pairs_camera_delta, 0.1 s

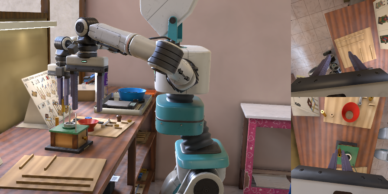R -363 22 1856, -3 98 19, 97 8 -25, 15. L -192 33 1375, -3 98 19, -97 -7 24, 75. Base. Camera 573, 3 -98 -19

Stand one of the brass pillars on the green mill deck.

R: position x=-1 y=+22 z=+5 rotation rx=+0.0 ry=+0.0 rz=+0.1 grip=-8 | L: position x=+0 y=+0 z=+0 | base forward=+0 left=+0 turn_left=+0.0
